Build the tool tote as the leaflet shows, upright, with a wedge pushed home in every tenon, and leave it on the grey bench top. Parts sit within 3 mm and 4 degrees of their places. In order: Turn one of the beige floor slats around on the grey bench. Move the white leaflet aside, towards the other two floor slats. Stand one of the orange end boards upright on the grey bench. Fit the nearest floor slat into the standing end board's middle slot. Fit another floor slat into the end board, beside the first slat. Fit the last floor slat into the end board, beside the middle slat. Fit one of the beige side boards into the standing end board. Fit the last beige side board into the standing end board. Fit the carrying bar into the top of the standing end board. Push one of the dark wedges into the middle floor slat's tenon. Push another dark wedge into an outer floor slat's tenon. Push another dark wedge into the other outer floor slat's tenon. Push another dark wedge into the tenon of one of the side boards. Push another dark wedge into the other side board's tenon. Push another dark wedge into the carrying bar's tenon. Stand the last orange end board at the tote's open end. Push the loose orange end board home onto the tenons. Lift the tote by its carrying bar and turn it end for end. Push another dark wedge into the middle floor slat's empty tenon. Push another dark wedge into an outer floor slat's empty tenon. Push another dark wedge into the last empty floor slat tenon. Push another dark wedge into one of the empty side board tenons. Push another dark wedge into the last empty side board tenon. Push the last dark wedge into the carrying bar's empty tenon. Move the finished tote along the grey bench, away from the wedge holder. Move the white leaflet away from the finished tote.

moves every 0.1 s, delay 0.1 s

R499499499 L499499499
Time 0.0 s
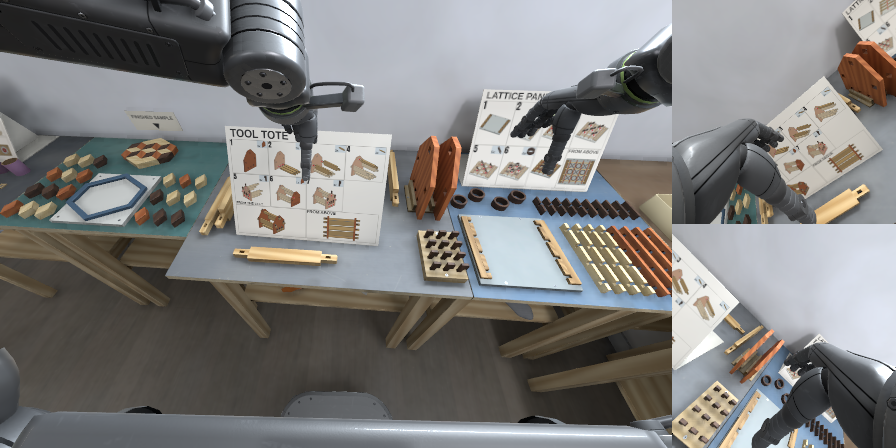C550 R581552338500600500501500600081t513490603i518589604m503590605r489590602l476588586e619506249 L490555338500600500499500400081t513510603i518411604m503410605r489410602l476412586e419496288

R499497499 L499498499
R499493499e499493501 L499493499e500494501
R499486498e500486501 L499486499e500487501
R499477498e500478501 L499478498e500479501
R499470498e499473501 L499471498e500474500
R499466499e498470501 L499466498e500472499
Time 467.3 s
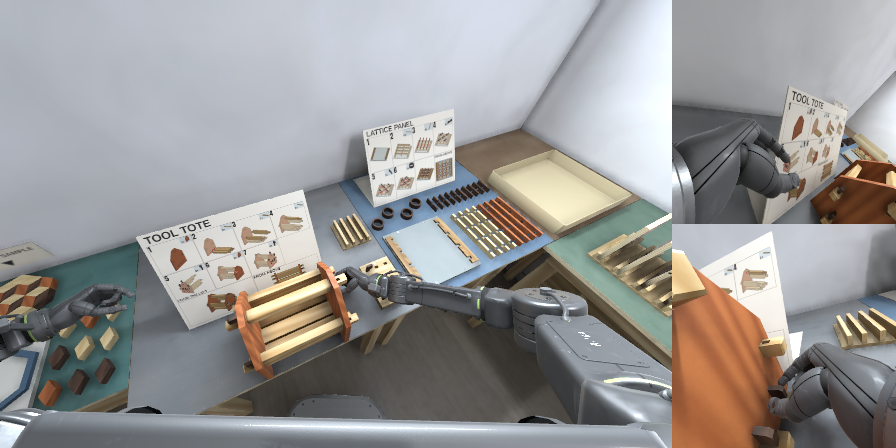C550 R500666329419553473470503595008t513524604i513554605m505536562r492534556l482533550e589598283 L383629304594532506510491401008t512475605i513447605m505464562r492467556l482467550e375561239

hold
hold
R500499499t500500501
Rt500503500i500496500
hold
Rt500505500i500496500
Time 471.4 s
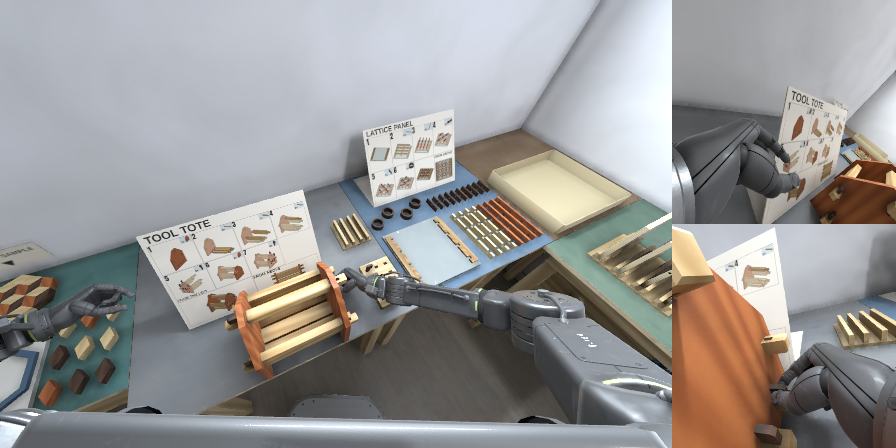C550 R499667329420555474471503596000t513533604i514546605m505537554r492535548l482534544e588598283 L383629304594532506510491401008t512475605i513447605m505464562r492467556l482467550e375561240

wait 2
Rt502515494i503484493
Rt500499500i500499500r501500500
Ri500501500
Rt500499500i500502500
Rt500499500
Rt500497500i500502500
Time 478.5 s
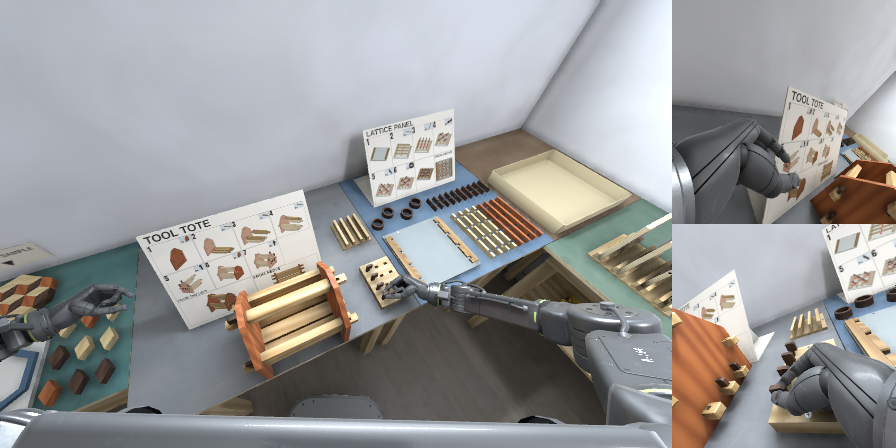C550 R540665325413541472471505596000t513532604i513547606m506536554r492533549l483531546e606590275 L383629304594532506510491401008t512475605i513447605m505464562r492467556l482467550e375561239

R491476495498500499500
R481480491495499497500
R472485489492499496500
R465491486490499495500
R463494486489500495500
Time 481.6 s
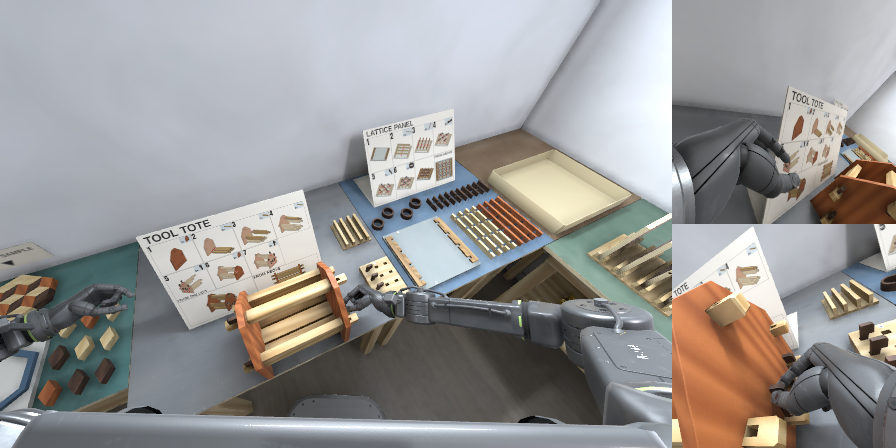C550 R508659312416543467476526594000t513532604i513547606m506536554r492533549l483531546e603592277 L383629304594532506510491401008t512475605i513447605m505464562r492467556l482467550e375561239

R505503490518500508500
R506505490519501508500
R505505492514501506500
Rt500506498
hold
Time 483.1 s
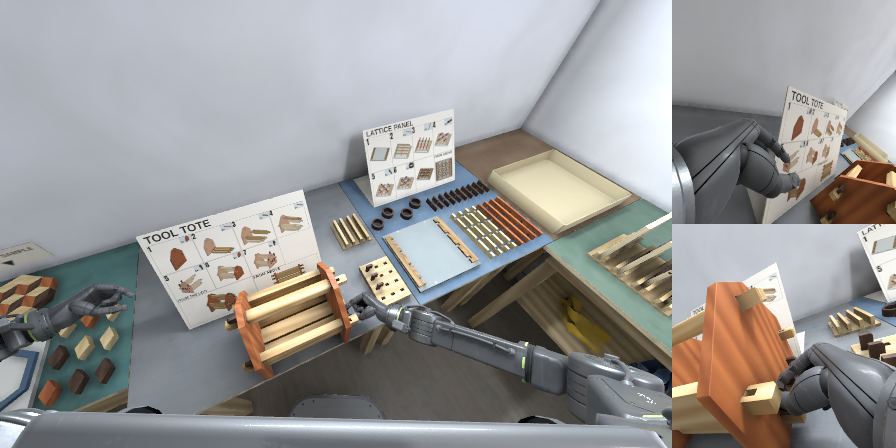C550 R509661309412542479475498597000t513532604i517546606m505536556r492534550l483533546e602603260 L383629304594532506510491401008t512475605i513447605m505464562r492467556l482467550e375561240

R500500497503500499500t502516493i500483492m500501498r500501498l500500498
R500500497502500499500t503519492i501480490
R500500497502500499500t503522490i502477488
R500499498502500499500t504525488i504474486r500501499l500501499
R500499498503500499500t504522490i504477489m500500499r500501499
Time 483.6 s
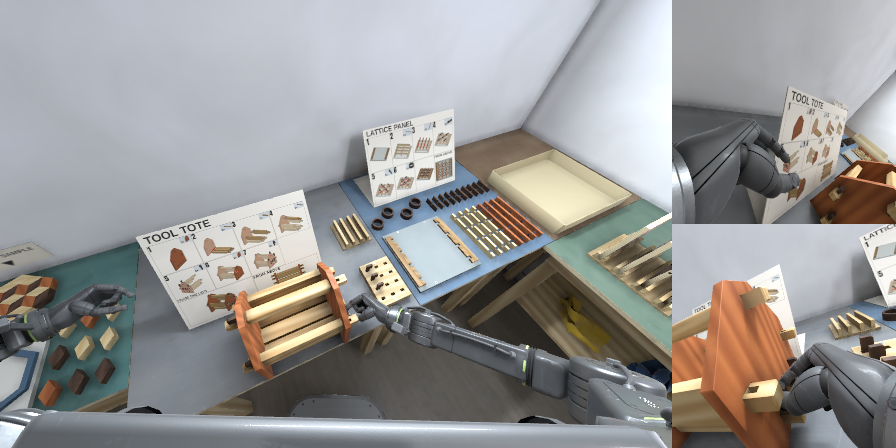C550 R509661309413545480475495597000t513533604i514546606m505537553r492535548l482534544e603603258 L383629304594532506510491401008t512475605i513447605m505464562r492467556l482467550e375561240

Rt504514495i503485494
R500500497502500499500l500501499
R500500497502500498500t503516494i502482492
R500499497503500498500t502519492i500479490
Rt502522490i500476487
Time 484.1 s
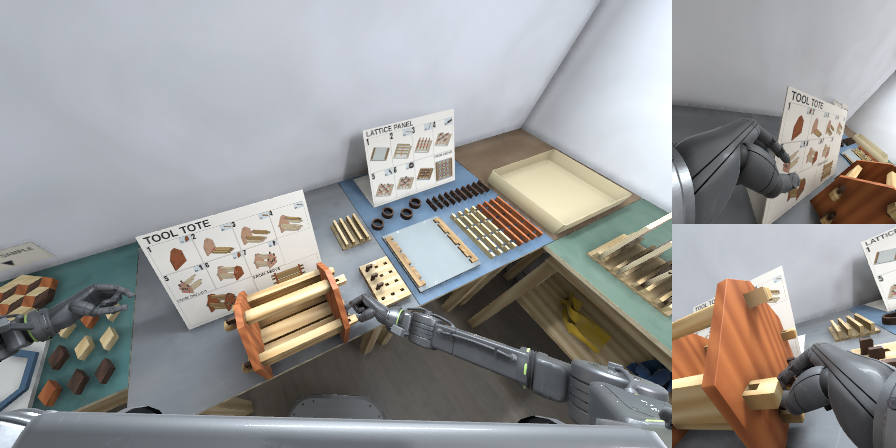C550 R509661308414547481475493597000t514533604i516546606m505537552r492536547l482535542e602604257 L383629304594532506510491401008t512475605i513447605m505464562r492467556l482467550e374561239

R500502498502501499500t504520491i503478489
R500505498t504514495i503484494
R500509498501500500500t504516494i502483493
R500511499t504519492i502479490
R500513499500500502500t501522489i498475486
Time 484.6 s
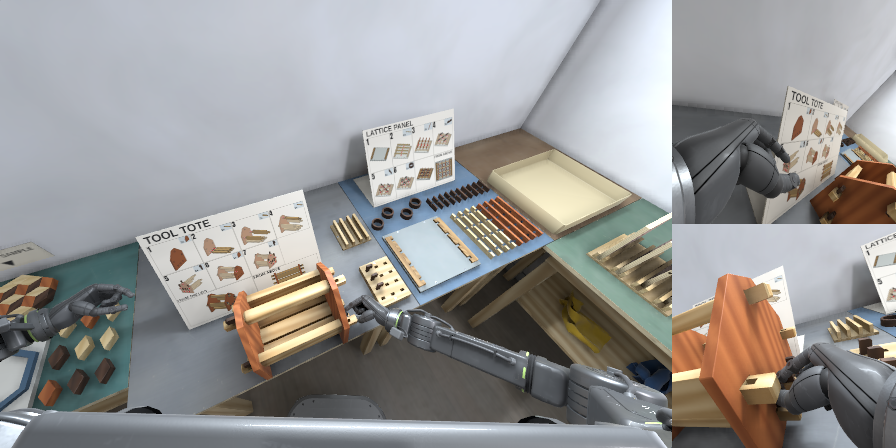C550 R509663308414548483476491597000t517533604i521546606m505537552r492536547l482535542e602605256 L383629304594532506510491401008t512475605i513447605m505464562r492467556l482467550e374561240

R500514499499500503500t501524488i500472484
R501511499t504521490i504476488
Rt505524488i505474487
Rt504517493i503482492
Rt504518492i504480490
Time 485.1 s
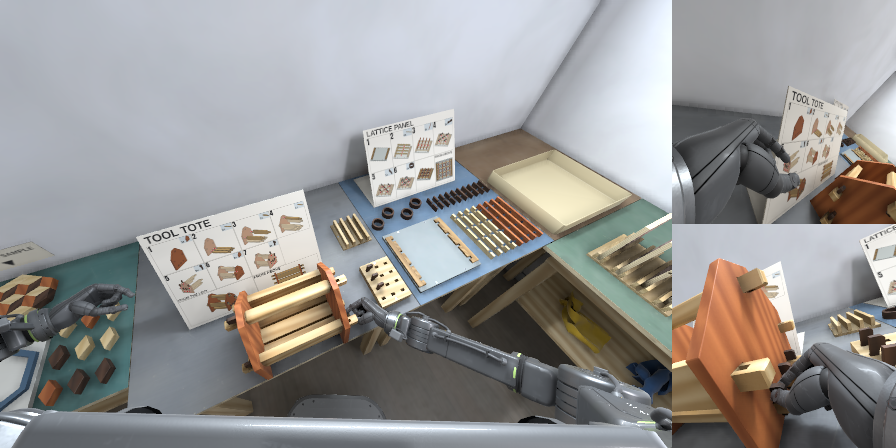C550 R509667308413545482476491597000t514534604i514547606m505537552r492536547l482535542e599607256 L383629304594532506510491401008t512475605i513447605m505464562r492467556l482467550e375561240

Rt503520491i504476488
Rt503523488i505473485
Rt501512495i502485494
Rt500499500i501500500
Ri501501500
Rt500498500i501501500
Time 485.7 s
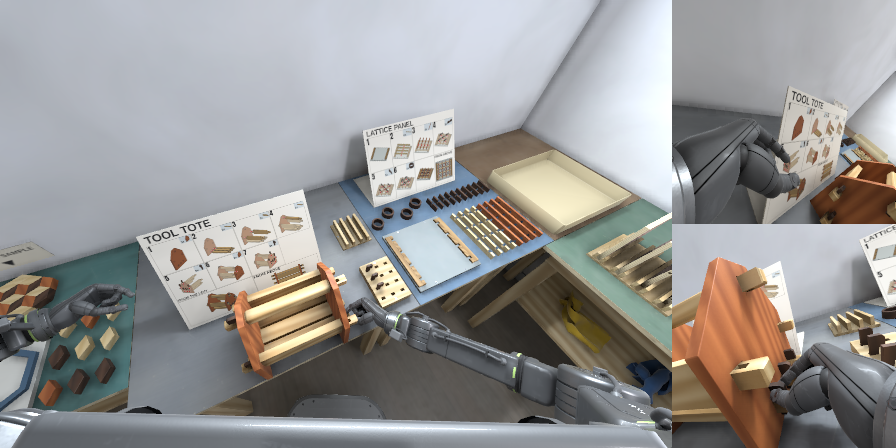C550 R509667308413545482476491597000t515533604i514549606m505537552r492536547l482535542e599607256 L383629304594532506510491401008t512475605i513447605m505464562r492467556l482467550e375561240

Rt500498500i500501500
Rt500497500i500502500
Rt499492500i499506499m500499504r500498502l500499503
R501499499t498490501m500499503r500497503
Rt497490501i499503499m500499506r500500504l501498505
Rt497492501m500500504r500500503l500499502
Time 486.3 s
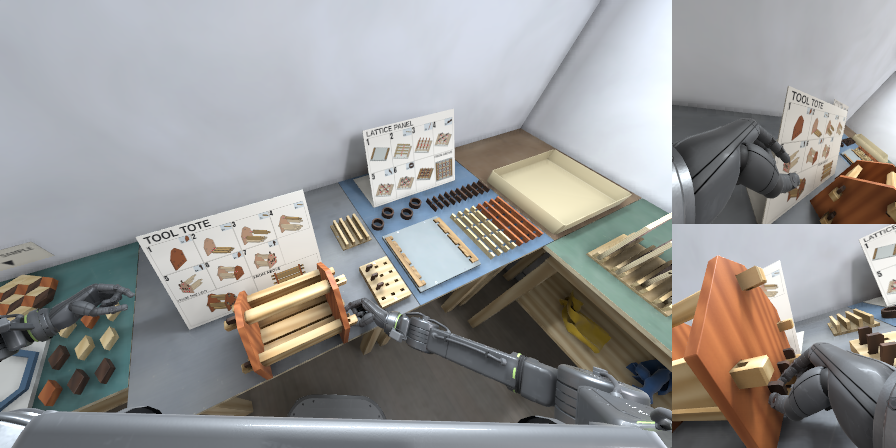C550 R509667308413545482476491597006t514527604i514554606m505537555r492534549l481534544e599607256 L383629304594532506510491401008t512475605i513447605m505464562r492467556l482467550e375561240

R504497500t498494501r500500502
R510492501m500500502r500500502l500500501
R517485503t500501500m500500502r500500502
R521480506499500500500t501505500
R524474510499499499500m500500502r500500502l500500501
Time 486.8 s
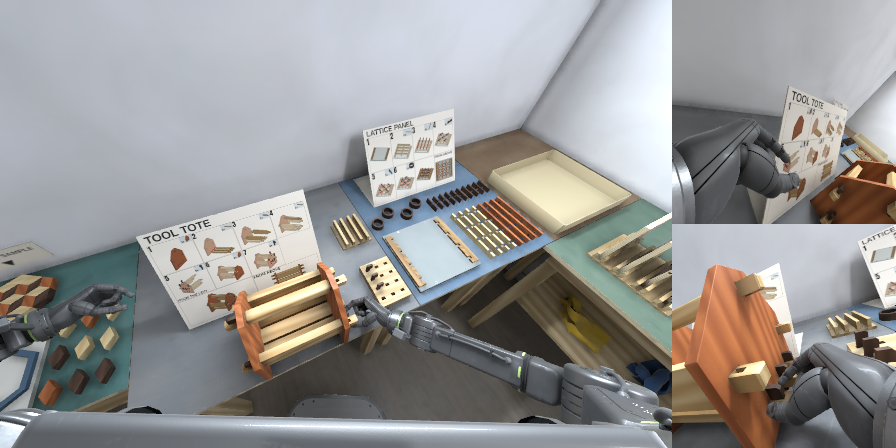C550 R511665309413546482476491597014t511519605i513555605m505536560r492534553l482533547e601605256 L383629304594532506510491401008t512475605i513447605m505464562r492467556l482467550e375561240

R525468516498499498500t501504500l500500501
R528463522498499497500l500500501
R532459528497499497500m500501501r500500501l501500501
R538467533497498497500
R543484538497498496500
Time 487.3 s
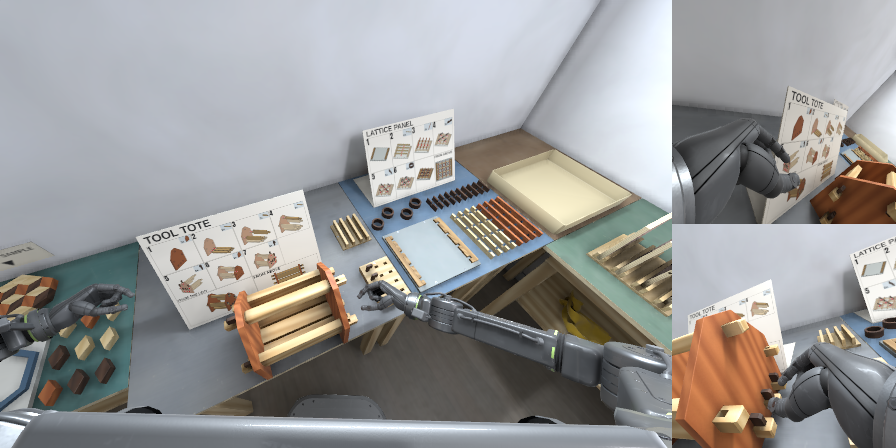C550 R521653316415548480475495597009t512524605i513555605m506536562r492534555l482533549e611593262 L383629304594532506510491401008t512475605i513447605m505464562r492467556l482467550e375561240

R544507539496498496500l500500501
R542526537496498496500
R535536531497499496500
R526537524498499496500
R517528515
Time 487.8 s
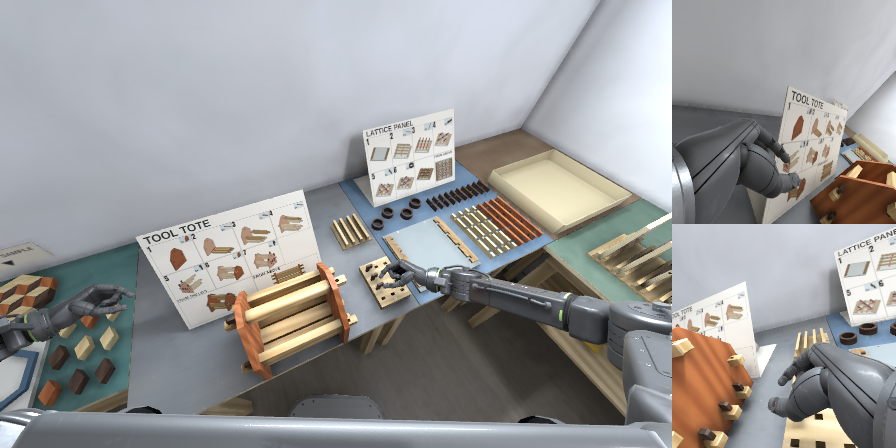C550 R537655331418551475472501596009t512524605i513555605m506537562r492534555l482533550e611585273 L383629304594532506510491401008t512475605i513447605m505464562r492467556l482467550e374561239

R509517507499500498500
hold
hold
hold
hold
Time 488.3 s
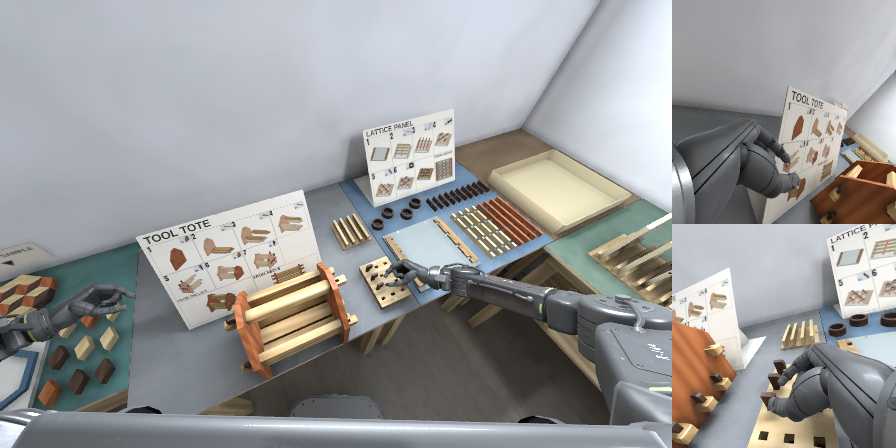C550 R542663335419553474471503596009t512524605i513555605m506537562r492534555l482533550e606588277 L383629304594532506510491401008t512475605i513447605m505464562r492467556l482467550e375561240

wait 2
R495505498
R490509496500500501500
R486512494
R486511494
R490508495
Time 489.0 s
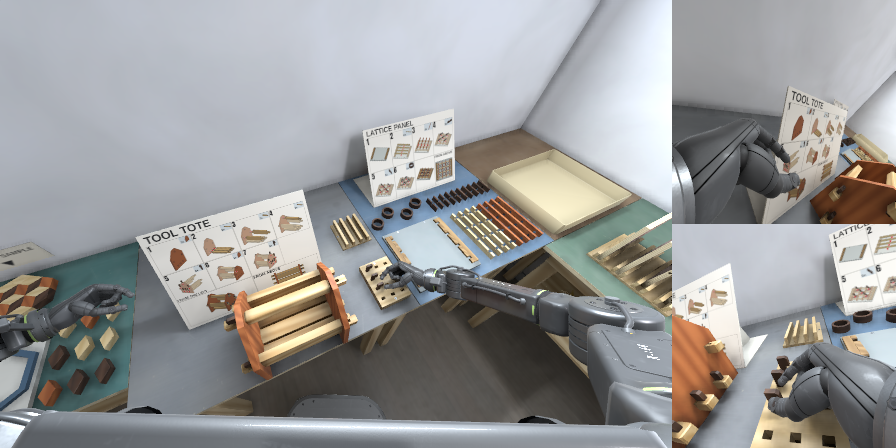C550 R538665334419552474471503596009t512524605i513555605m506537562r492534555l482533550e604590277 L383629304594532506510491401008t512475605i513447605m505464562r492467556l482467550e375561239

hold
hold
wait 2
Rt500506500i500496500
hold
Rt500506500i500496500
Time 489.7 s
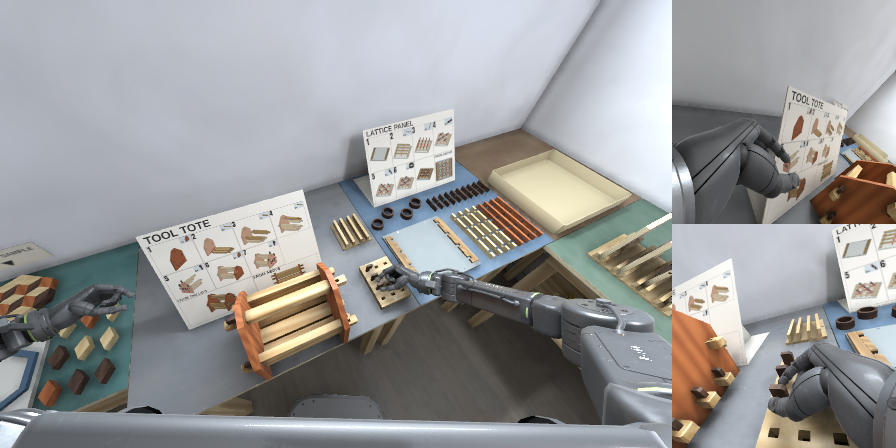C550 R536667333419552474472503596006t512527605i513553605m506537562r492534555l482533550e603592277 L383629304594532506510491401008t512475605i513447605m505464562r492467556l482467550e375561239

Rt500506500i500495500
Rt500505500
Rt500506500i500495500
Rt501504499i501497499
Rt501508497i502492497m500500498r500500499l500500499
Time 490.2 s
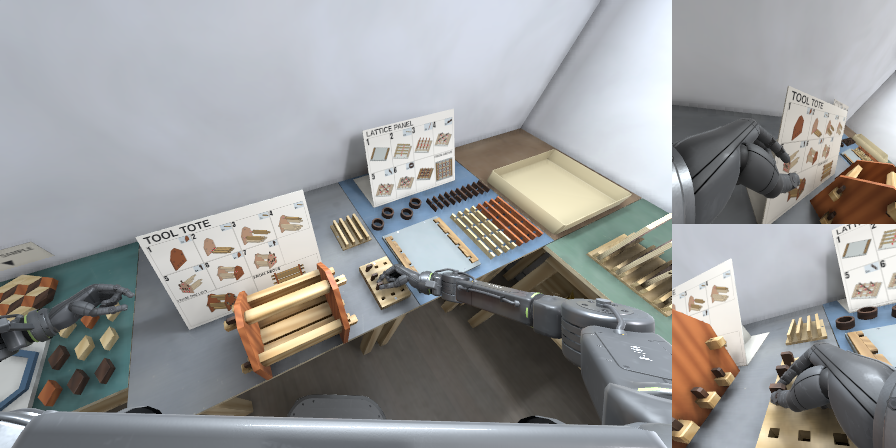C550 R536667333419552474472503596000t512532605i513549606m506537562r492534555l482533550e603592277 L383629304594532506510491401008t512475605i513447605m505464562r492467556l482467550e375561239

Rt501511495i502489495m500500497r500500497l500500498
Rl501500498
Rt501512495i502489496m500500497l501500498
Rt501512496i502489497r500500498l501500498
Rm500500497r500500498
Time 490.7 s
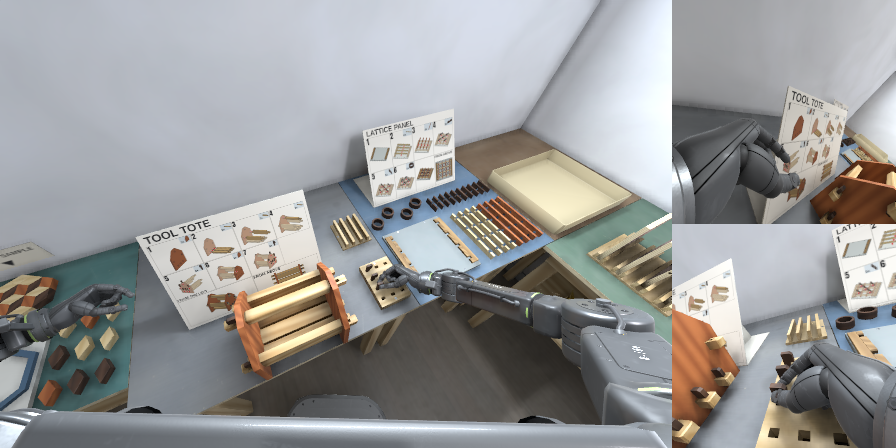C550 R536667333419552474472503596000t513533605i514548605m506537559r492534553l483533548e603592277 L383629304594532506510491401008t512475605i513447605m505464562r492467556l482467550e375561239

hold
Rm500500497r500500498l500500498
hold
Rm500500498r500500498l501499500
Rl501499500
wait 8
R501491499
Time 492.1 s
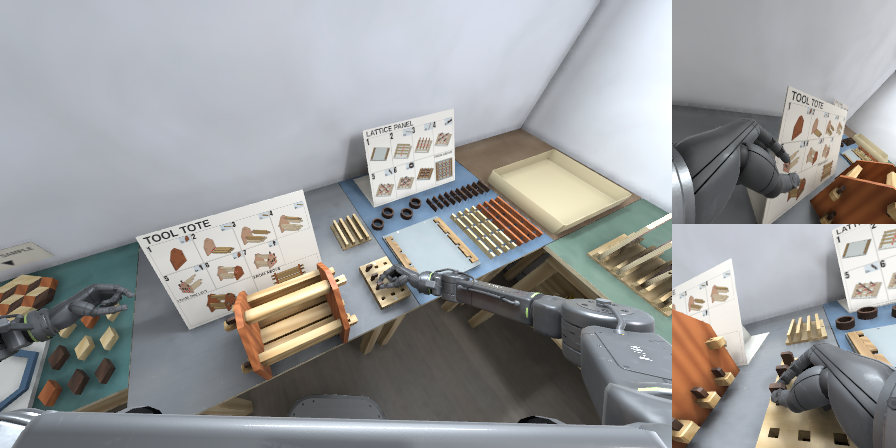C550 R536667333419552474472503596000t513533605i514548606m506537554r492534549l483532545e603592277 L383629304594532506510491401008t512475605i513447605m505464562r492467556l482467550e375561239

R500483499
R496475500
R491472500502500501500
R478469500506500503500
R466468501510500504500
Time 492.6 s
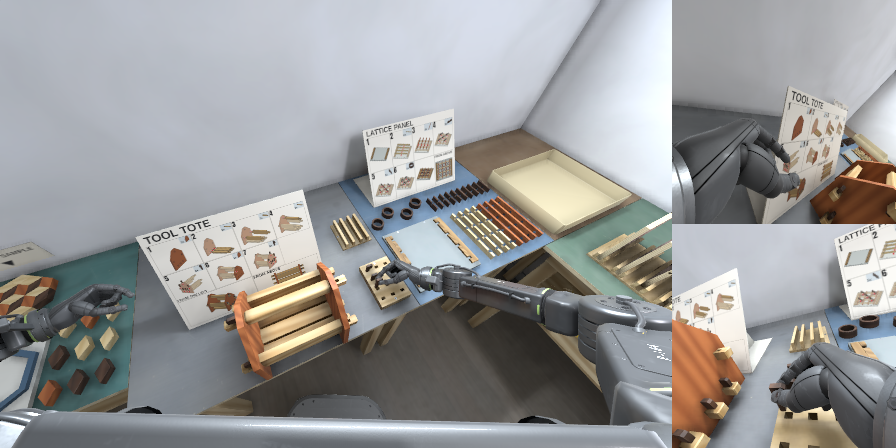C550 R534659333418552475472502596000t513533605i514548606m506537554r492534549l483532545e606588277 L383629304594532506510491401008t512475605i513447605m505464562r492467556l482467550e375561239

R454466501513500505500
R447465502514500505500
R446466502514500505500
R448468501514500505500
R454474500512500505500
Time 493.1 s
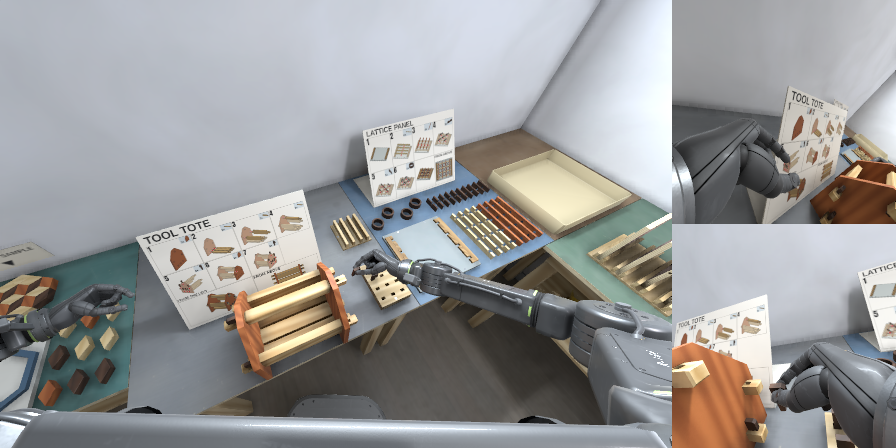C550 R515646335415551484472483595000t513533605i514548606m506537554r492534549l483532545e605591275 L383629304594532506510491401008t512475605i513447605m505464562r492467556l482467550e375561239

R460480498510500504500
R466488495507500503500
R471494492
R481498493
hold
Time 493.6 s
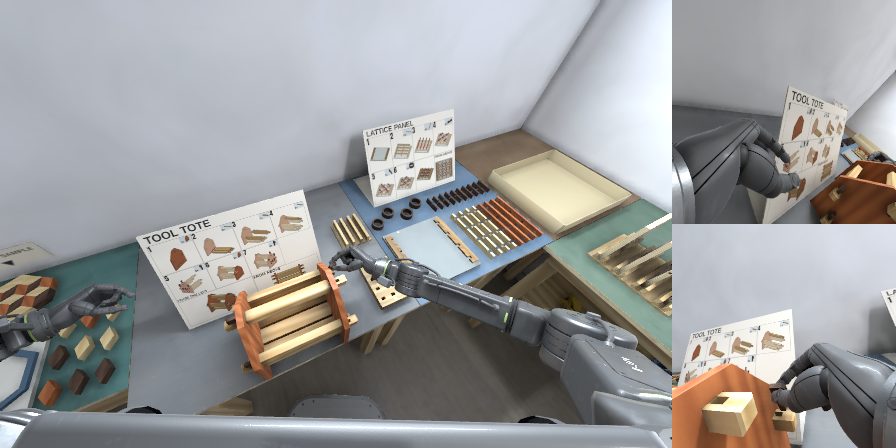C550 R499640333413549489473472592000t512533605i514548606m506537554r492534549l483532545e598599274 L383629304594532506510491401008t512475605i513447605m505464562r492467556l482467550e375561239

R497499497500500501500
hold
hold
hold
R501501498500504501500
R502502496499507501500
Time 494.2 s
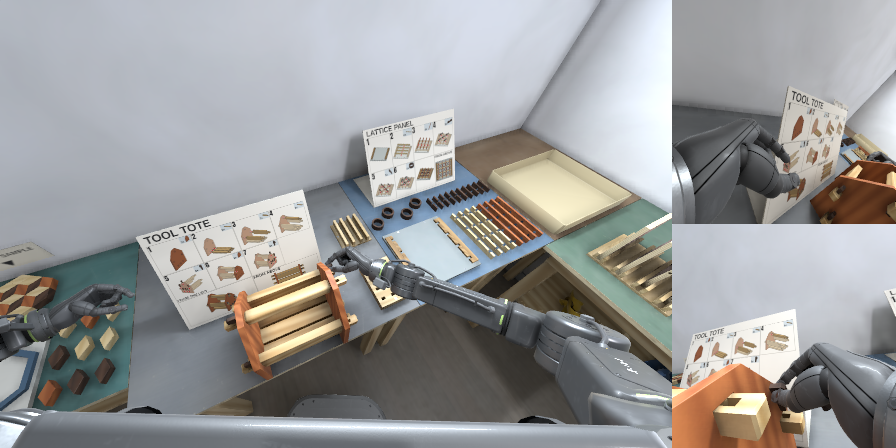C550 R498640333413548489473471592000t512533605i514548606m506537554r492534549l483532545e597600274 L383629304594532506510491401008t512475605i513447605m505464562r492467556l482467550e375561239

R503503496499507501500
hold
R502503498
R501503499500501500500
R501503499
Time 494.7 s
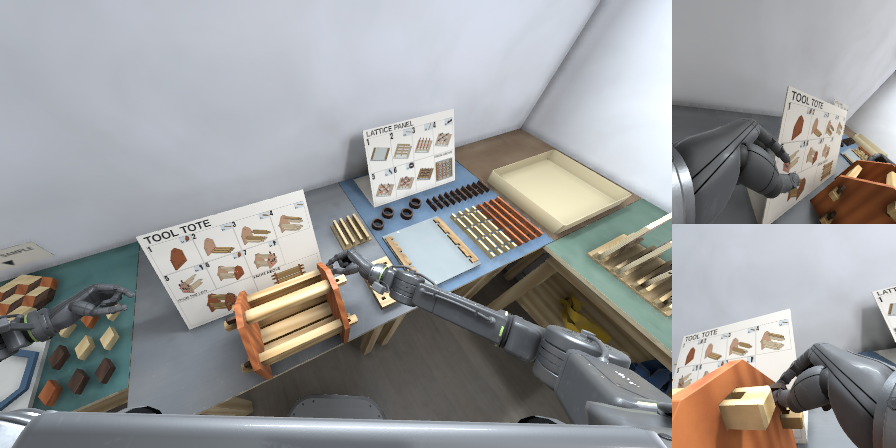C550 R498641332412547495479472594000t512533605i514548606m506537554r492534549l483532545e596603269 L383629304594532506510491401008t512475605i513447605m505464562r492467556l482467550e375561240

R501502498
R502501497
R502501496
hold
R502500497
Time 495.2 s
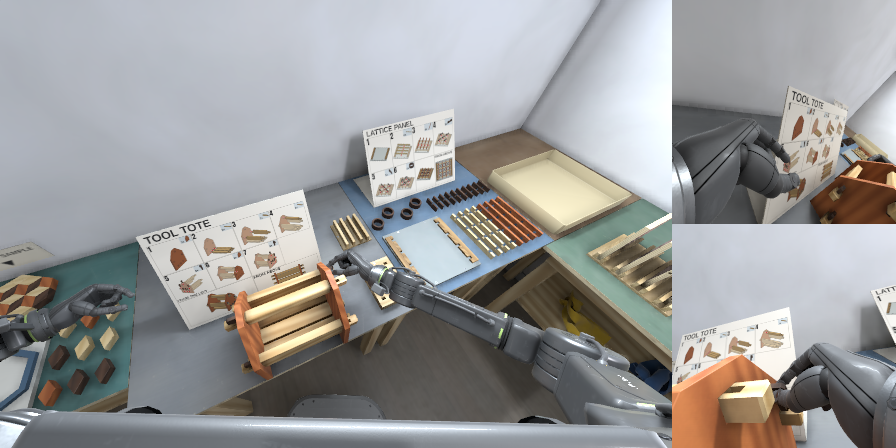C550 R499642332412547495480472594000t512533605i514548606m506537554r492534549l483532545e596604268 L383629304594532506510491401008t512475605i513447605m505464562r492467556l482467550e375561240

R501500499498500499500
R500501501494500497500
R498501504489500495500
R497501507485500493500
R496502509482500492500
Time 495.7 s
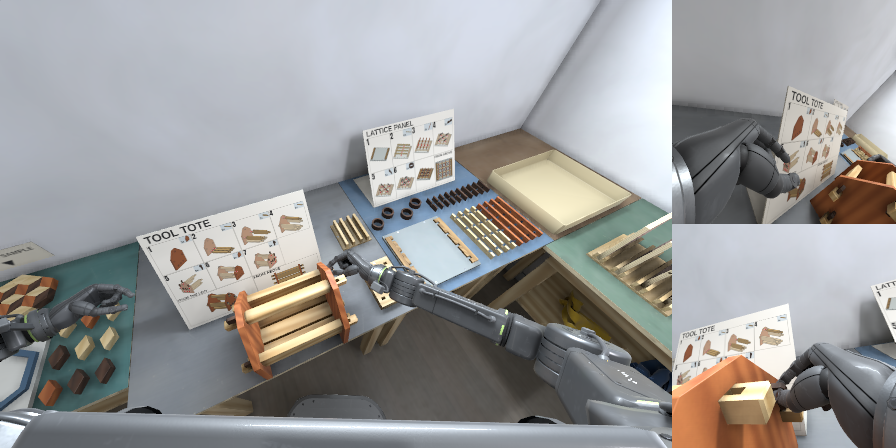C550 R498642332414550491479480596000t513534605i514548606m506537554r492534549l483532545e597600274 L383629304594532506510491401008t512475605i513447605m505464562r492467556l482467550e375561240

R497503509482500492500
R499502506486500494500
hold
R502499500497500498500
hold
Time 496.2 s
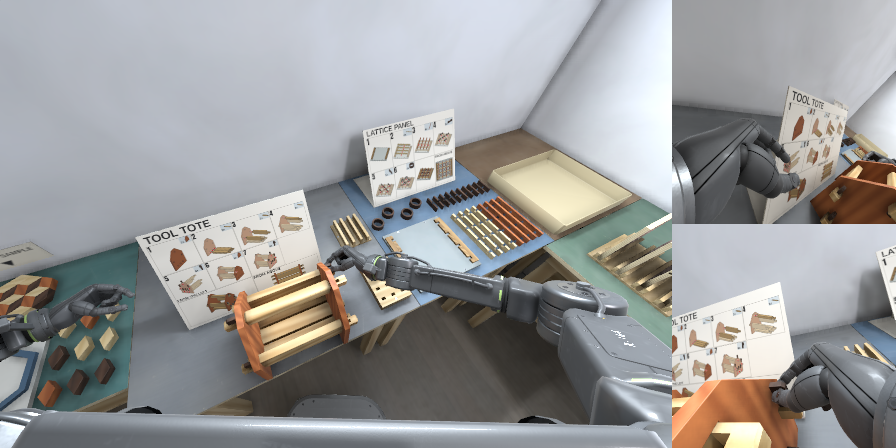C550 R497643334418554481478501598000t512534605i514548606m506537554r492534549l483532545e597590284 L383629304594532506510491401008t512475605i513447605m505464562r492467556l482467550e375561239

hold
hold
R501499499502500500500
R501499498503500501500
R502498497504500501500
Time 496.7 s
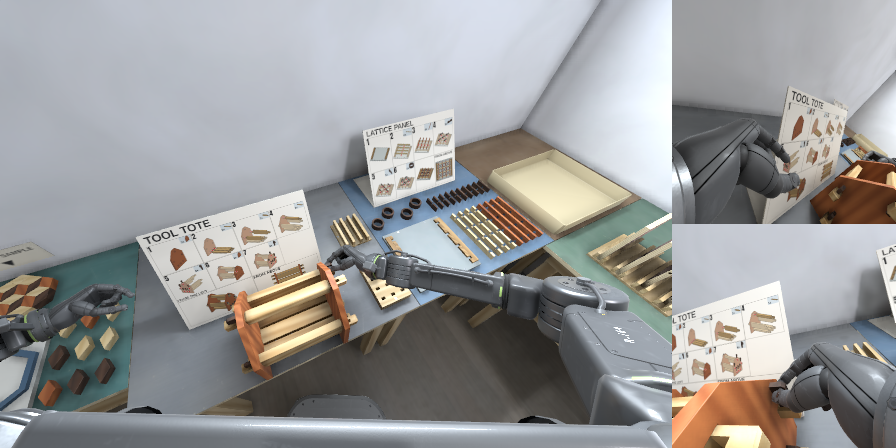C550 R497643335418555481478501598000t512534604i514548606m506537554r492534549l483532545e597590285 L383629304594532506510491401008t512475605i513447605m505464562r492467556l482467550e375561239

R502498497505500502500
R502498497505500502500
R502498497505500502500
R502498497505500502500
R502498497505500502500
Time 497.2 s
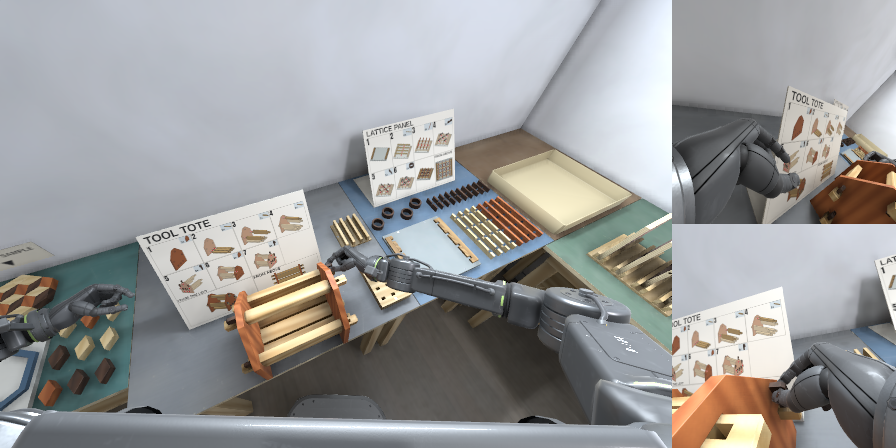C550 R498643334417554485478493597000t512534604i514548606m506537554r492534549l483532545e598594280 L383629304594532506510491401008t512475605i513447605m505464562r492467556l482467550e375561239

R502498497505500502500
R502498497505500502500
R502497497505500502500
R501498497505500502500
R501498497505500502500
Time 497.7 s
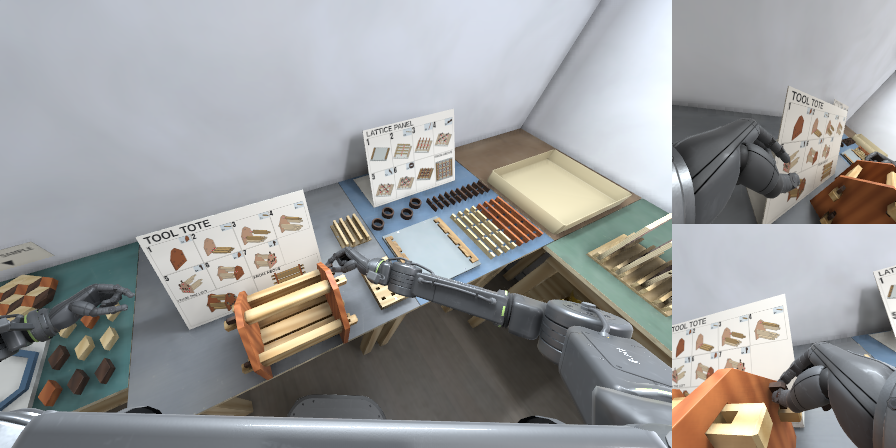C550 R498642333416553489478486597000t512534604i514548606m506537554r492534549l483532545e598597276 L383629304594532506510491401008t512475605i513447605m505464562r492467556l482467550e375561239

R501498497504500501500
R502498497504500501500
R502498497504500502500
R502498498
R501499498502500501500
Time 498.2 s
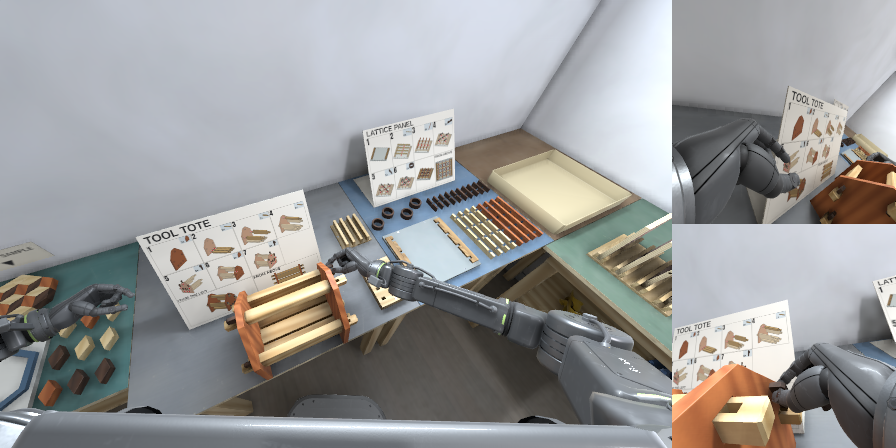C550 R498641333415552491478481596000t512534604i514548606m506537554r492534549l483532545e598599274 L383629304594532506510491401008t512475605i513447605m505464562r492467556l482467550e375561239

hold
hold
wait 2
R501500499500498501500
R501501500500497502500
R501502500
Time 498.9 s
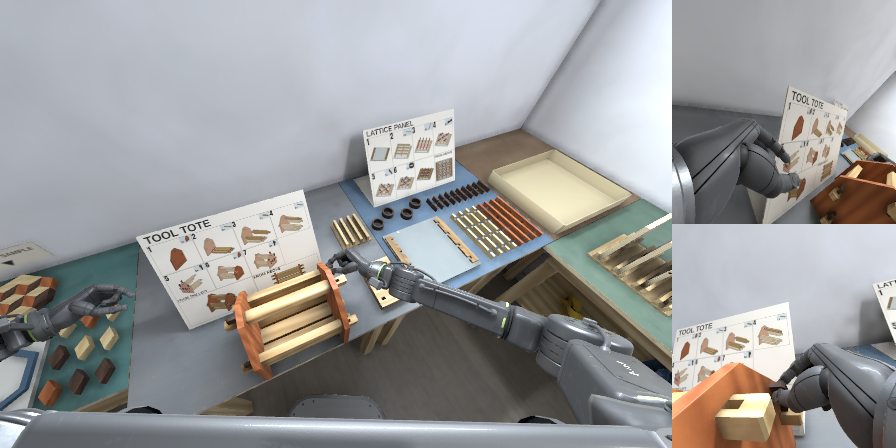C550 R498641333414551491478479595000t512534604i514548606m506537554r492534549l483532545e597600273 L383629304594532506510491401008t512475605i513447605m505464562r492467556l482467550e375561240

R501503500500499502500
hold
R502502498
R502501497
R502501496
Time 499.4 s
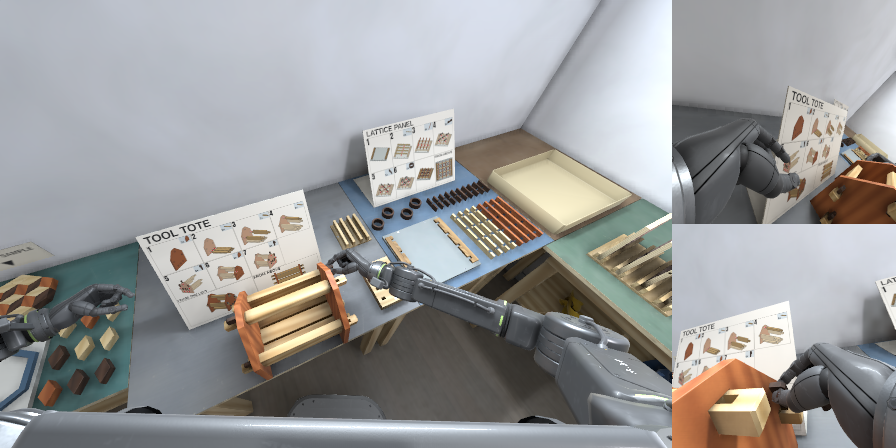C550 R498642333414549490477479595000t512534604i514548606m506537554r492534549l483532545e597600273 L383629304594532506510491401008t512475605i513447605m505464562r492467556l482467550e375561239

R502500496
R502500497
R501500499498500499500
R500501501494500497500
R498501504489500495500
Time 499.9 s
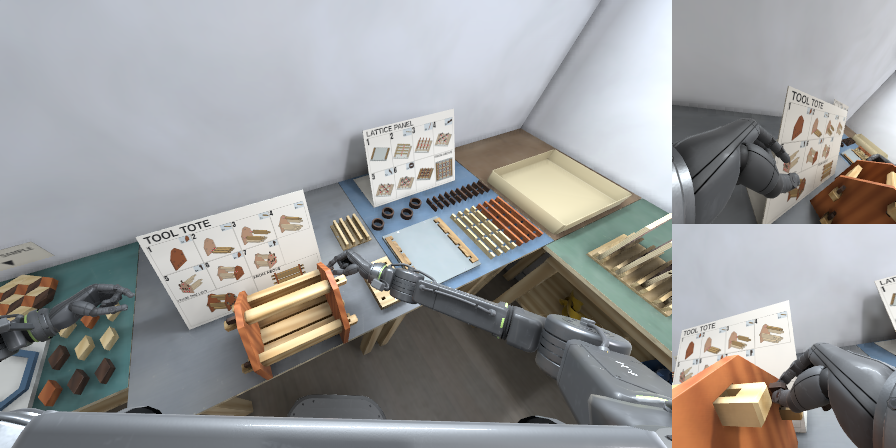C550 R498643332414550490477480595000t512534604i514548606m506537554r492534549l483532545e597599274 L383629304594532506510491401008t512475605i513447605m505464562r492467556l482467550e375561240

R497501506485500493500
R497502508482500492500
R498503508482500492500
R500503506487500493500
hold
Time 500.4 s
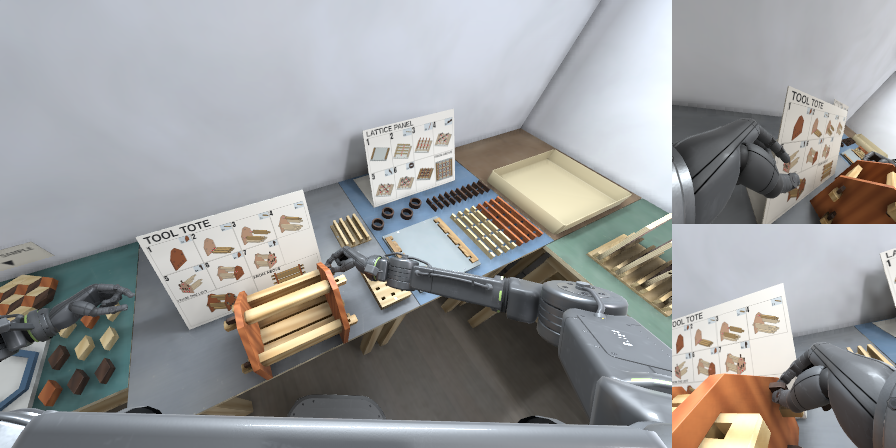C550 R497644334418553480476500597000t512534604i514548606m506537554r492534549l483532545e596590285 L383629304594532506510491401008t512475605i513447605m505464562r492467556l482467550e375561239

hold
R501499499
hold
hold
R500499499500500499500t502507498i501491497m500499508r499500506l499501504
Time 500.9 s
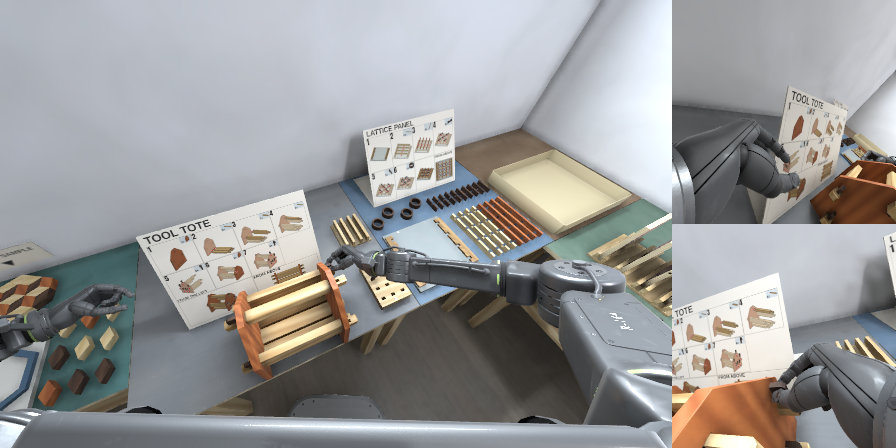C550 R497644335420555476476507597000t512534604i514548606m506537554r492534549l483532545e595585290 L383629304594532506510491401008t512475605i513447605m505464562r492467556l482467550e375561240

Rt503515494i502484493m500499505r499500504l499501503
R500499498500500498500t503522490i503478489m500500501r500501500l500501500
R500499498500500498500i503478490m500500497r500500498
R500499498500500497500r500500498
R500500499m500500497r500500498l500500498
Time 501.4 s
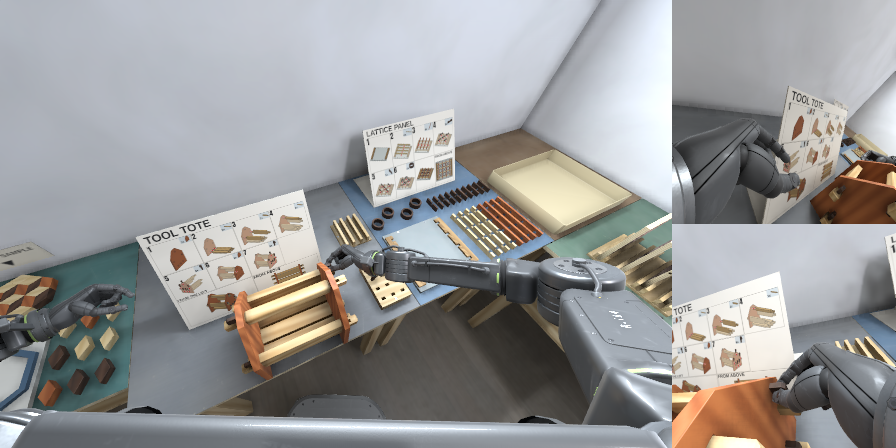C550 R497644335421557476476508597000t511534604i514547606m506536557r492534551l482533546e595584291 L383629304594532506510491401008t512475605i513447605m505464562r492467556l482467550e375561239

R500500499500501497500t505521491
hold
R500499499500501497500m500501498r500501498l500501498e497494506
hold
R499499498500500497500
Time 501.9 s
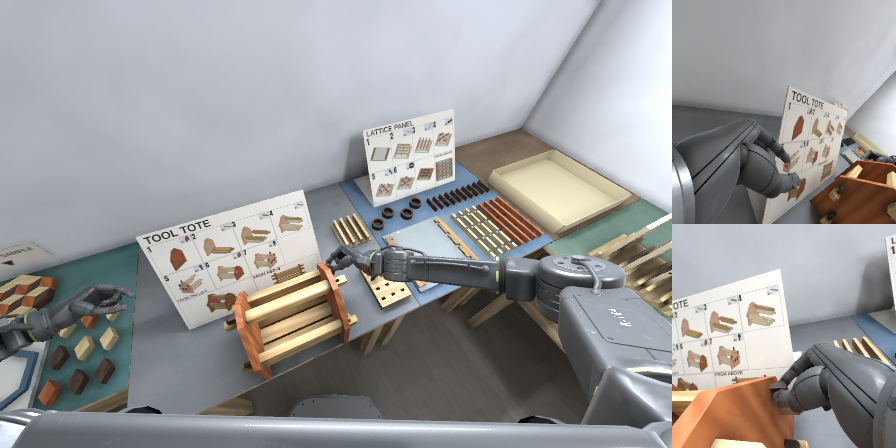C550 R497644335423560477478509597000t510534604i513547606m506537554r492534549l482534544e595583291 L383629304594532506510491401008t512475605i513447605m505464562r492467556l482467550e375561239

R500501498
R500503498500500498500i504479490r500501499l500501500
R500506498
R500508499
R500508499
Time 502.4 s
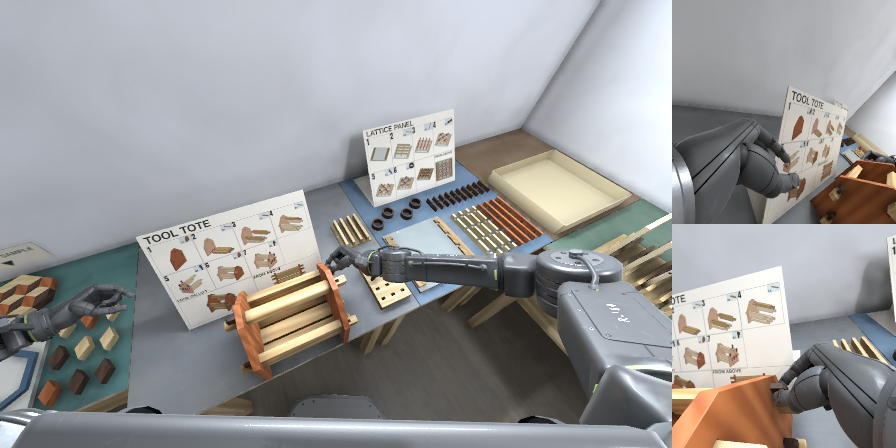C550 R496645335425562477478510597000t510534604i514547606m506537553r492536547l482535543e594582293 L383629304594532506510491401008t512475605i513447605m505464562r492467556l482467550e375561239

hold
hold
hold
hold
R500503498500501499500t506525488i505476488
R500506498500501498500t507531483i506471483
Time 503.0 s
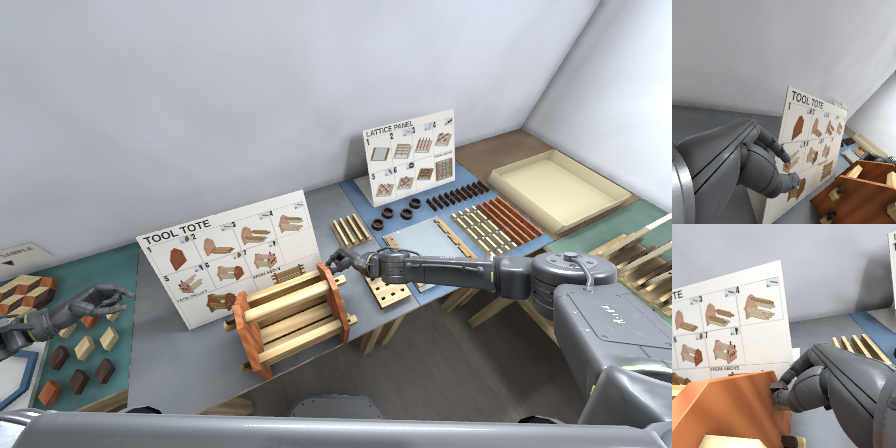C550 R496648335425562477478510597000t511534604i514547606m506537553r492536547l481535543e593584292 L383629304594532506510491401008t512475605i513447605m505464562r492467556l482467550e375561239

R500507499499501498500t507531482i506470482
R500507499499501497500
R500505499
hold
R500504499500501499500
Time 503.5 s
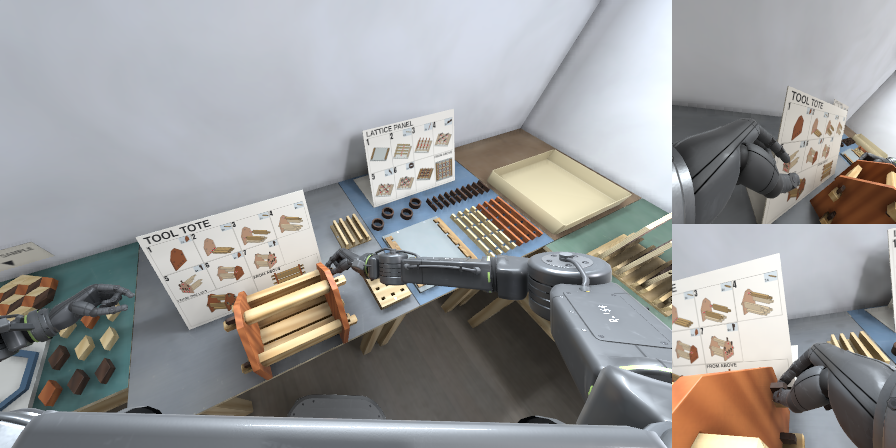C550 R496650335426564477480511597000t511535604i514547606m506537553r492536547l481535543e592584293 L383629304594532506510491401008t512475605i513447605m505464562r492467556l482467550e375561240

hold
hold
hold
hold
hold
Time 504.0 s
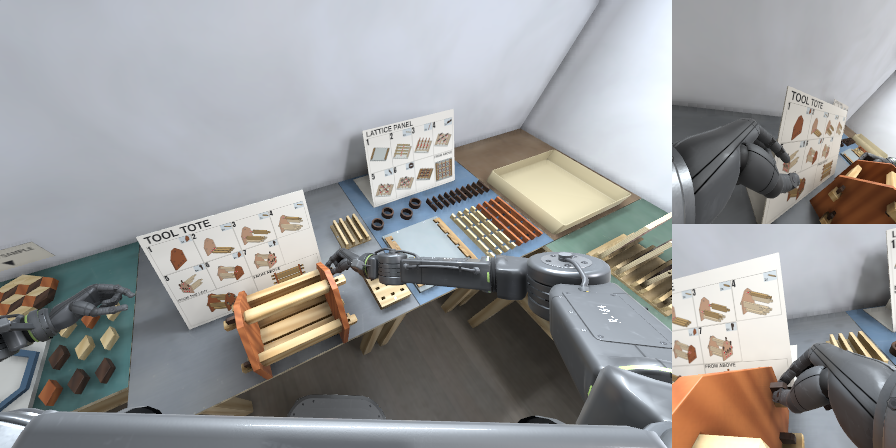C550 R496650335426564478480511597000t511534604i514547606m506537553r492536547l481535543e592584293 L383629304594532506510491401008t512475605i513447605m505464562r492467556l482467550e375562240

R500503499500500500500t505526487i504475487
Rt502510496i501490496
Rt500499500i500501500
Rt500499500
Rt500499500i500502500
Rt501499500i500503500
Rt501495499i499507500m500500501r500500501l500500501
Rt502492500i498510500m500499505r500500503l500498502
Rt502490500i498511501m500500505r500499503l501497503
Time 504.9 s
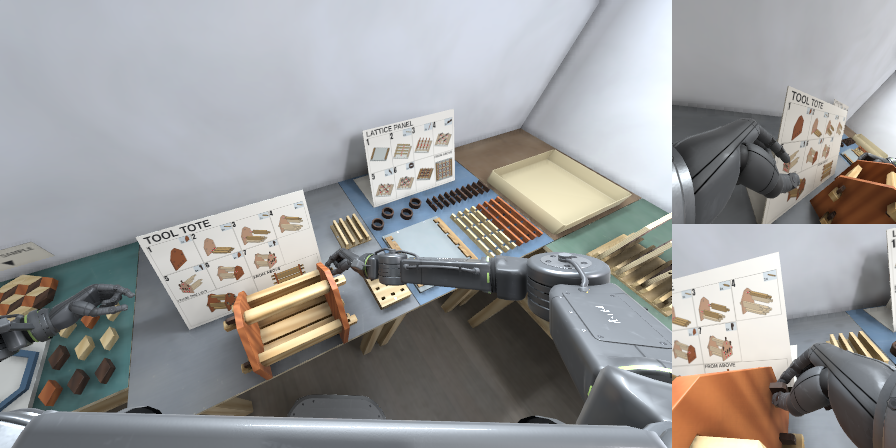C550 R496650335426564478480511597000t511531603i515548604m506537554r492536547l481535543e592585293 L383629304594532506510491401008t512475605i513447605m505464562r492467556l482467550e375561240

Rt503490501i497511501m500500505r500498505l500499503
R502501498t504490502i497512502m499500505r500499503l500500502
R505496500t504491502i496512502r500500503l500500501
R510489501t503493502i499498501r500500503l500500501
R516485502i501494500m500500501r500499502l501499502
